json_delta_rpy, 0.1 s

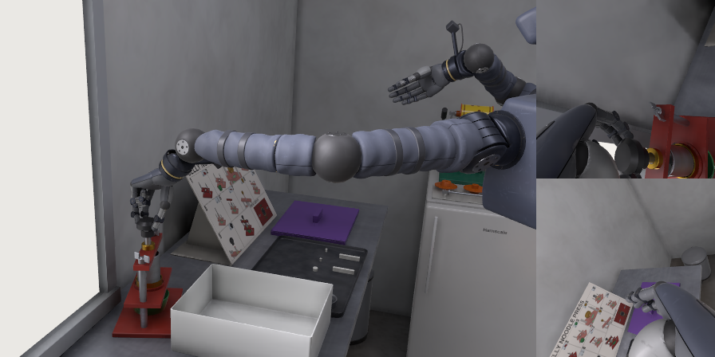R 458 110 503, 38 84 -38, 81 -50 -30, 96, tips 15 -12 123, 21 106 124, 4 106 125, -13 107 122, -28 104 102. L 427 814 232, -9 27 -96, -95 -31 0, 39, tips 12 -19 124, 23 -72 125, 4 -74 125, -10 -43 56, -22 -42 51. Base. Camera -732 1150 711, 84 -46 -30, -47 -88 4

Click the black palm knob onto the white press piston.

{"left": {"grip": 0.25, "thumb": {"thumb_x": -3.8, "thumb_y": 20.8, "thumb_z": 13.9}, "index": {"index_x": 1.6, "index_y": -12.2, "index_z": 4.9}, "middle": {"middle_x": 0.2, "middle_y": -12.7, "middle_z": 5.9}}}
